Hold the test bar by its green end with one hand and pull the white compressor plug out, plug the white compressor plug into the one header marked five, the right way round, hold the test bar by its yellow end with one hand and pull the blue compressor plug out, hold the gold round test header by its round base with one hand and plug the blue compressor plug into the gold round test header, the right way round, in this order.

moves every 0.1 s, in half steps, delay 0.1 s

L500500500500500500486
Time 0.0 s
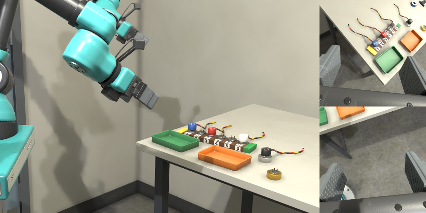C515 R493577548564564542559494420094 L490566708584554495500491400094

L512506495500502498500
L527516486500508498500
L547530475500514496500
L560538468498520496500
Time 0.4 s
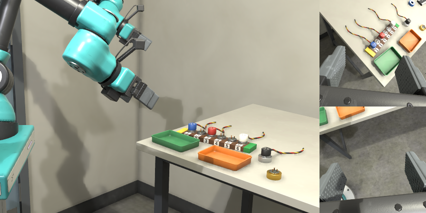C515 R493577548564564542559494420094 L495570706585552490494491401080

L570546462496524496500
L572546460496526498500
L574552457496526502500
L573552455496526504500
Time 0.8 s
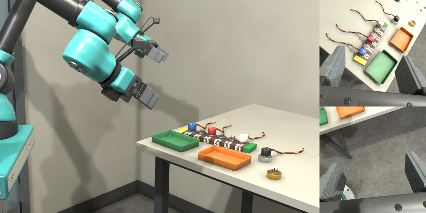C515 R493577548564564542559494420094 L511581697581551472475487404080

L575554455498526506500
L575554455500526508500
L575554455501526510500
L572554458503524512500
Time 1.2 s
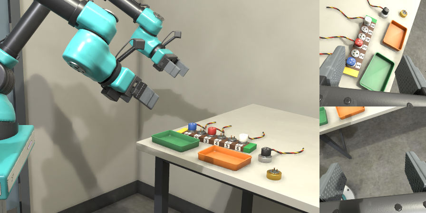C515 R493577548564564542559494420094 L527593687570556456457484411080

L574556457507522514500
L574556457511518513500
L574558459513516515500
L574558459515512515500
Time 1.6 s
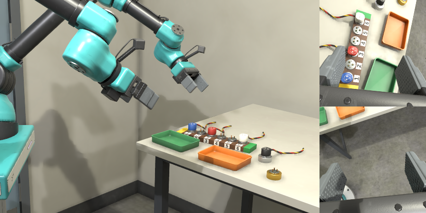C515 R493577548564564542559494420094 L543605678556566451446485418080

L576560461519510515500
L576558461523506515500
L572556466525502513500
L568554466527498510500
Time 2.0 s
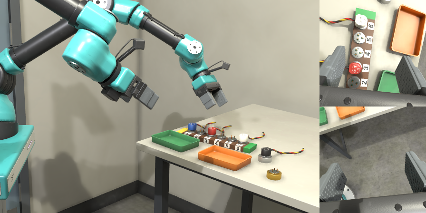C515 R493577548564564542559494420094 L559618670545580460443491419080

L558552472522496507500
L539550480516496503500
L520542493508496500500
L508530498
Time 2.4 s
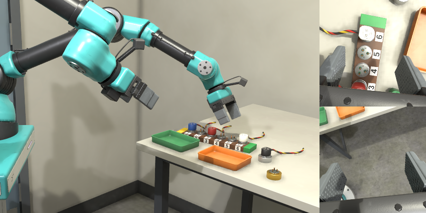C515 R493577548564564542559494420094 L568629666543586471445500417080

L502518500
L500506502
hold
hold
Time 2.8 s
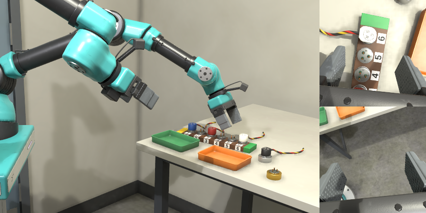C515 R493577548564564542559494420094 L568631666543586471445500416080

hold
L504518498
L508538496
L510548493
L510544493500502500500
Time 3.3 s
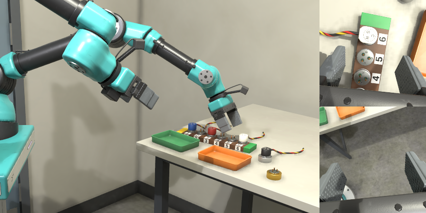C515 R493577548564564542559494420094 L569636665543586471445500416080

L510542493
L510536495
L508528496
L506518496
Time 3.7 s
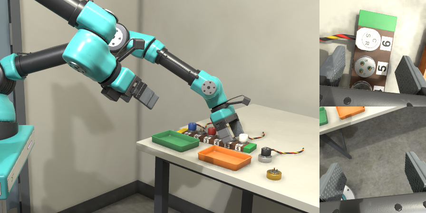C515 R493577548564564542559494420094 L571645664543586471444500417080

L502510498
L502504500
hold
hold
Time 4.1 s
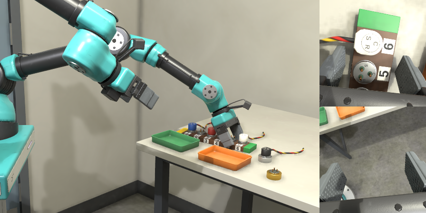C515 R493577548564564542559494420094 L572647664543586471444500417080

L500500500500500500460
L500500500500500500460
L500500500500500500460
L500500500500500500460
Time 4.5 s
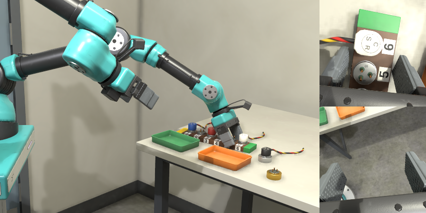C515 R493577548564564542559494420094 L572647664543586471444500417062

L500500500500500500460
L500500500500500500490
L500500500500500500490
L500500500500500500490
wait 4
L498500500500504500500
L496500500500510500500
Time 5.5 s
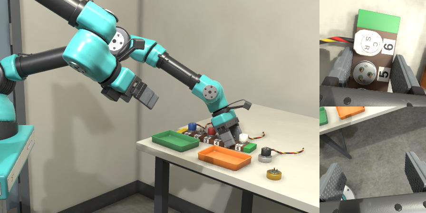C515 R493577548564564542559494420094 L571647664542586471444500417060

L492500500500518500500
L490500501500522500500
L488500503502524500500
L486500505502524500500
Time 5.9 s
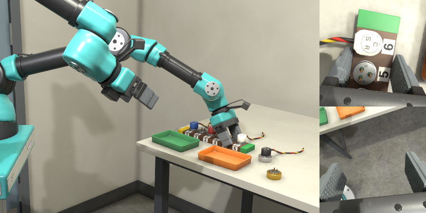C515 R493577548564564542559494420094 L569647664538586465432500427060

L486500507500524500500
L486500505502524500500
L486500503502524498500
L486500505502522500500
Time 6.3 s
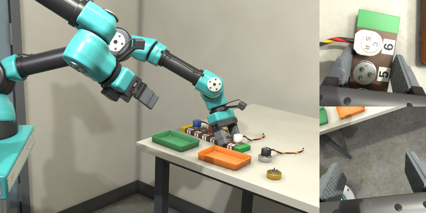C515 R493577548564564542559494420094 L566647664531586459420500440060

L486500507500524500500
L486500507502524500500
L486500507502522498500
L485500509502524498500
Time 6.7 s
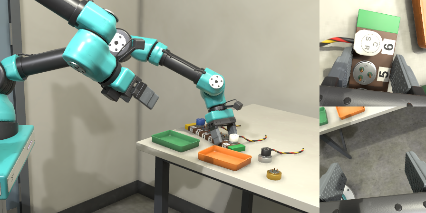C515 R493577548564564542559494420094 L563647666523586454411500454060

L485500509502524500500
L485500509500524500500
L485500509502524500500
L485500511502524498500
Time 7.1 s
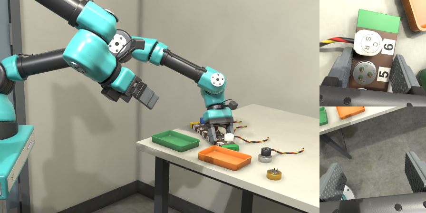C515 R493577548564564542559494420094 L560647668515586450404499471060

L483500511502524498500
L483500513502522500500
L483502513502522500500
L485502513502522500500
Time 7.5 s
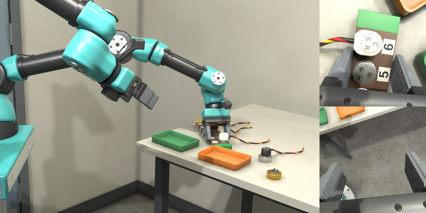C515 R493577548564564542559494420094 L556647670506585448401499488060

L489502509502518500500
L490500507502514498500
hold
hold
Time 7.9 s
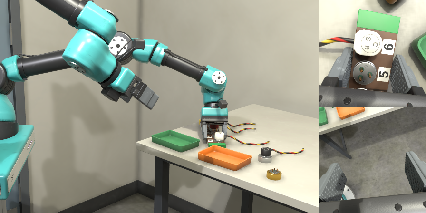C515 R493577548564564542559494420094 L554647672501585448400500497060

hold
hold
L500502500500502500512
hold
hold
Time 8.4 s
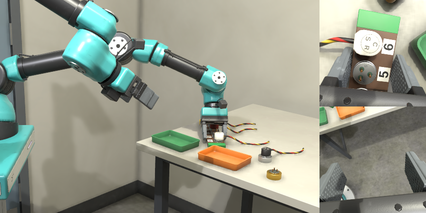C515 R493577548564564542559494420094 L554647672500585448400499498070

L502498500502500498500
R504504506500498500482 L500494502
R515512521502492502500 L500484504
R529524542502486506500 L500466508498498498500
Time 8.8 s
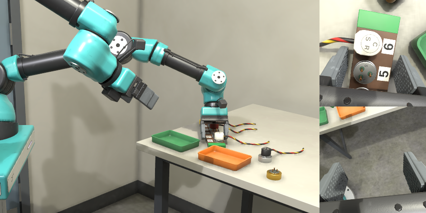C515 R494578550563564544561494421080 L554645672501586449400500498072

R540536562502478508500 L501442512494496496500
R547542575503472510500 L503432512488492495500
R551546581505472510500 L504450500481484491500
R549546581504474508500 L504472492477478487500
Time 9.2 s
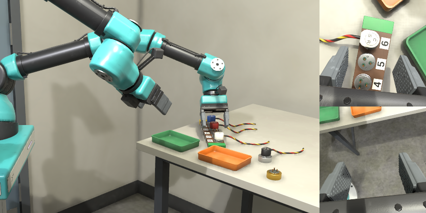C515 R504587565549567556575501434076 L554634674509581442401504490072

R549546579504474508500 L505482490477474487500
R549544581502474506500 L507484492477472489500
R547544577502476506500 L506484492479470489500
R549546579504476506500 L506484492479468489500
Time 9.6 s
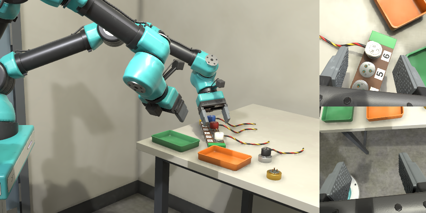C515 R514597582533568566586507450076 L556630671529569434405510469072

R551546579504476504500 L505486490481468491500
R551544581502476502500 L506490492484468493467
R549542579502478502500 L506488494488466495500
R549544577502480502500 L506492496488466497500
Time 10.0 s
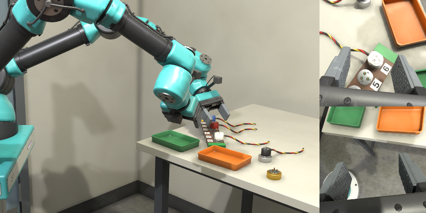C515 R525607600519567572594510466076 L557627669549559436417510445057

R549546577502480500500 L506492496490466497500
R549544575504480498500 L504494496492464498500
R549542575504482496500 L504494494494464500500
R551544577502482496500 L504496496494464502500
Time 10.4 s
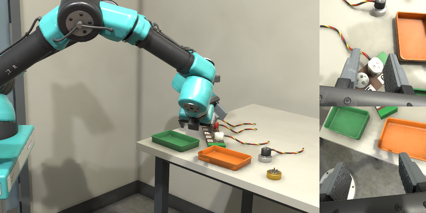C515 R536617616508565575598510481076 L558626668566554448435506424039

R553546579502482496500 L502498498496462504500
R553546579504484494500 L502500498496462504500
R551544579504484492500 L502500496498464506500
R549544575504486492500 L502502498498464508500
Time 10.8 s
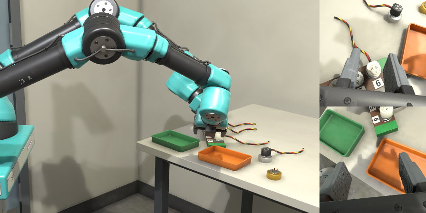C515 R547626634500564577600506495076 L559626668576556467458503409039

R547546573503486490500 L502500496498464508500
R534542564503490490500 L500504498501464510500
R519540551502494494500 L500506496501466512500
R508534536 L498508496501466514500
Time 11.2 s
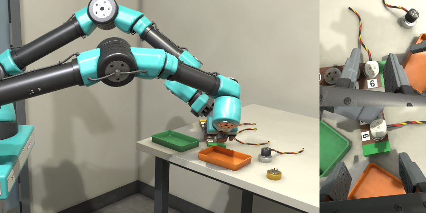C515 R554636648497563578600500503076 L559626667578561488484500401039

R503526524 L496512494501468516500
R501514510 L494514492501474514500
L496518498500486508500
L500514498
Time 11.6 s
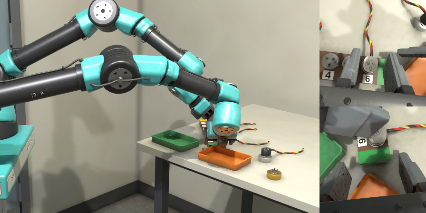C515 R554640651498563578600500503076 L558629666573568502503500400039

R500500500
L500502500
hold
hold
R501508512 L504512500
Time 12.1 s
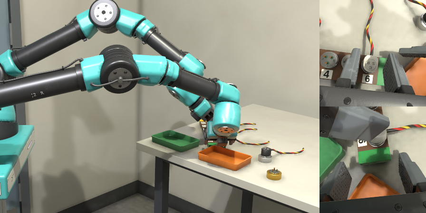C515 R554640651498563578600500503076 L558630666573568502503500400039

R501518524 L508524498
R500524532 L510530497
R500522530 L510526499
R499518524 L506524500
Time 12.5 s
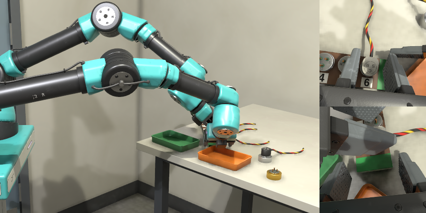C515 R554644657497563578600500503076 L560636666573568502503500400039

R501512516 L502514500
R500506508 L502506500
R500504504 L502504500
hold
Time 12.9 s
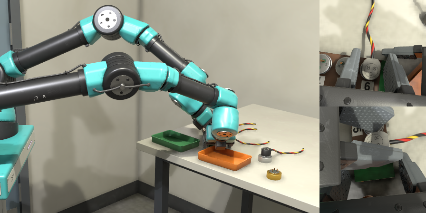C515 R555646659498563578600500503076 L560638666573568502503500400039

hold
R500500500500500500460 L500500500500500500461
R500500500500500500460
R500500500500500500460
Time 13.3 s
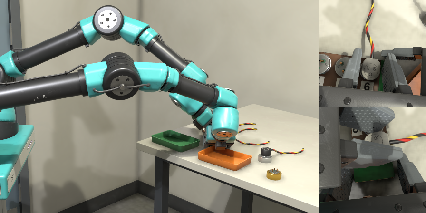C515 R555646659498563578600500503062 L561638666573568502503500400028

R500500500500500500460
R500500500500500500490
R500500500500500500490
R500500500500500500490
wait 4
R500502500 L500498500
R500506500 L500494500
R500508500 L500490500
R500512500 L498486500
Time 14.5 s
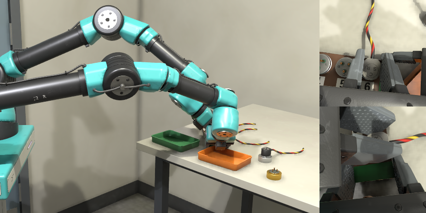C515 R555646659498563578600500503060 L561638666573568502503500400027

R500514500 L498482500
R498518500 L498478500
L498476500
R498520500 L498472500
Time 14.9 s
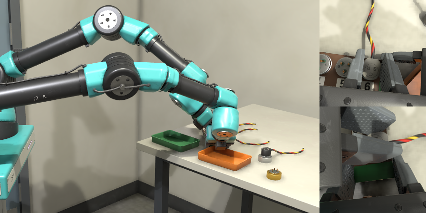C515 R555646659498562578600499503060 L561638665573569502503500400027

L498468500
L498464500
R498514500 L498466500
R498508500 L498488500
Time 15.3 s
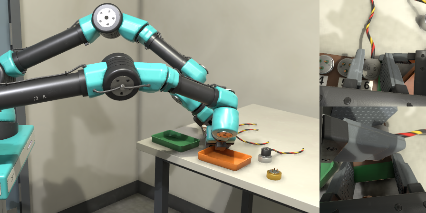C515 R555646659498562578600500503060 L560632665573568502503500400027

R498504500 L500494500
R498500500 L500496500
hold
R500498500
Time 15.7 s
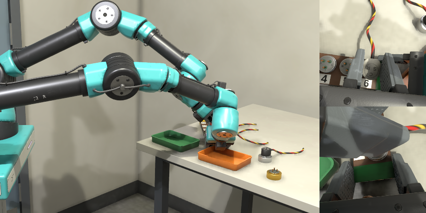C515 R554646659498562578600500503060 L560631665573568502503500400027

hold
L500500500
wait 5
R500498500 L501500510
L499502522
L500506534
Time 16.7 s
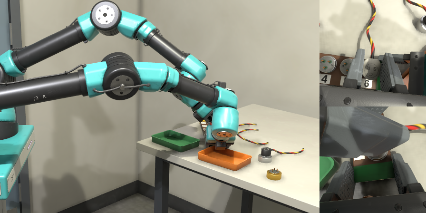C515 R555646659498562578600500503060 L560631667573568502503500400027

L500508538
L500512534
L500514526
L499514516
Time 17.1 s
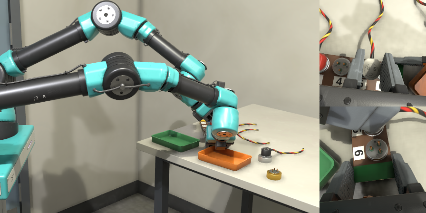C515 R555646659498562578600500503060 L560633674573568502503500400027

R500498500 L498512508
L500510502
L500510500
L500512500
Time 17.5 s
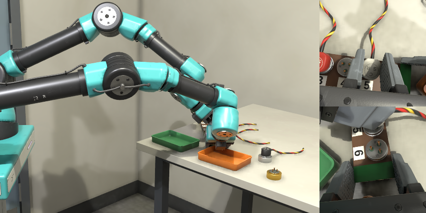C515 R555646659498563578600500503060 L560636676573568502503500400027

L500514500
L500512500
hold
hold
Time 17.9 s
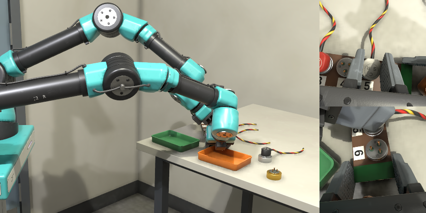C515 R555646659498562578600500503060 L560637676573568502503500400027

L500520500
L500530500
L502534500
L502538500
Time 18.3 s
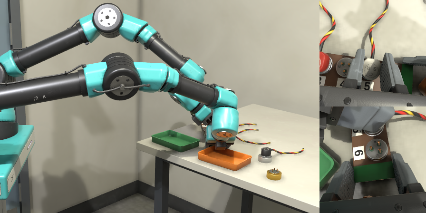C515 R555646659498562578600500503060 L560637676574568502503500400028

L500538500
hold
L500524500
L500514500
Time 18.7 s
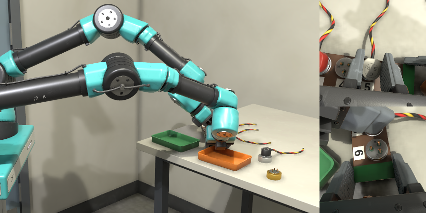C515 R555646659498562578600500503060 L560639676574567502503500400028

L500504500
L500494500
hold
hold
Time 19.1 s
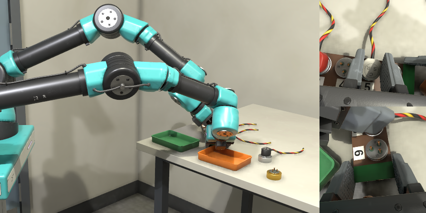C515 R555645659497563578600500503060 L560638676573568502503500400027

L500500498
L500504498
hold
L498504500
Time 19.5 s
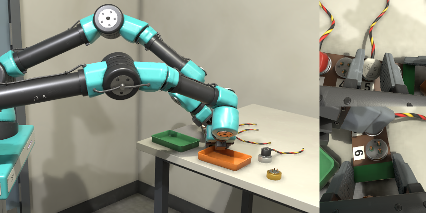C515 R555646659498563578600500503060 L560638676573568502503500400027

hold
hold
R500500500
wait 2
L500502500
R500500500
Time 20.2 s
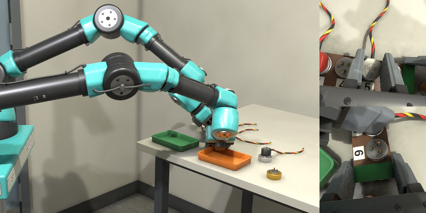C515 R555646659498562578600500503060 L560639676573568502503500400027

hold
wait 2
R500500500500500500512
hold
hold
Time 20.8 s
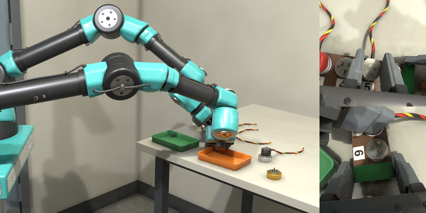C515 R555646659498562578600500503072 L560639676573568502503500400027

hold
hold
R500492500
R500478500
R507464488496504502500
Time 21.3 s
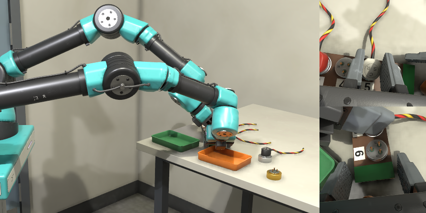C515 R555644659498562578600500503072 L560639676573568502503500400027

R518458471490514505500
R529462452488524505500
R537474442486528507500
R540484435484532507500
